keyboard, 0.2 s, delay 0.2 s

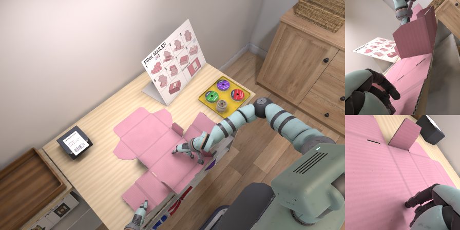R 31 1121 482, 0 100 0, -96 0 26, 63, tips 13 -12 102, 12 89 104, 5 37 63. L -139 1124 220, 11 91 41, -23 42 -88, 28, tips 13 -11 91, 13 -68 92, 6 -36 63. Base. Camera 1131, -1 84 54, 100 2 0

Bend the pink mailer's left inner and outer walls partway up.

R> x15 L> d9 r36 w10
